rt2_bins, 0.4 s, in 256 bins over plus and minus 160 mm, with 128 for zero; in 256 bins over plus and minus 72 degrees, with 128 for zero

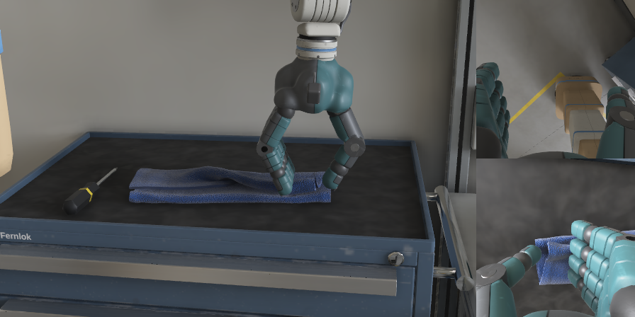R 173 -681 49, 1 7 -100, 67 74 5, 44, tips 0 -36 180, 43 33 184, 14 33 184, -14 33 184, -43 33 184. L 651 242 98, 0 0 -100, 0 -100 0, 156, tips 0 97 180, 43 -93 183, 14 -93 183, -14 -93 183, -43 -93 183. Camera -586 -41 407, 79 -53 -32, -57 -82 -3

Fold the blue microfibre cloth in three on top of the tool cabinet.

0 128 129 129 128 128 128 184 128 128 128 128 128 128 128 128 128 128 128 128 128 128 128 128 128 128 128 128 128 0 128 128 128 128 128 128 128 128 128 128 128 128 128 128 128
